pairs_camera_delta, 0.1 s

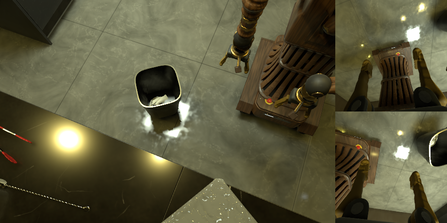R 299 -205 1143, 7 34 94, -92 -34 20, 100. L 482 -10 987, 7 34 94, -92 -34 19, 100. Camera 1582, -7 -34 -94

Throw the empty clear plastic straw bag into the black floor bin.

R: position x=-2 y=-9 z=-27 rotation rx=-0.1 ry=+0.0 rz=+0.0 | L: position x=-3 y=-9 z=-26 rotation rx=+0.0 ry=-0.1 rz=+0.0
